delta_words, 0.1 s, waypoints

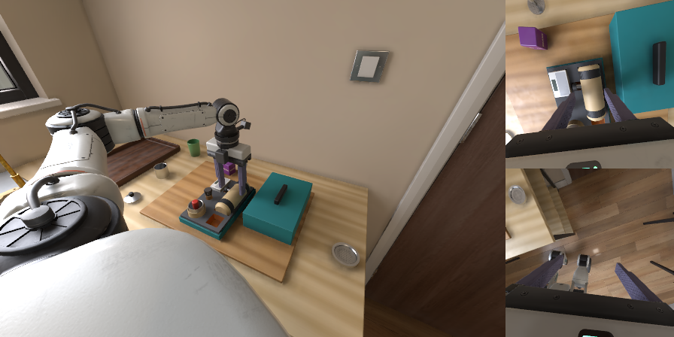R 309 276 -63, 0 100 0, 58 0 -81, 128. L -70 430 516, 1 100 2, 88 0 -48, 71. Base. Head 54 34. Camera 1278, 0 57 82, 100 0 0

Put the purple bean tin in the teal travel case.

R right 0 L left 10 up 18 away 63 tipaway 3 cw 4 tipright 2 close 3 B500500500 E499500
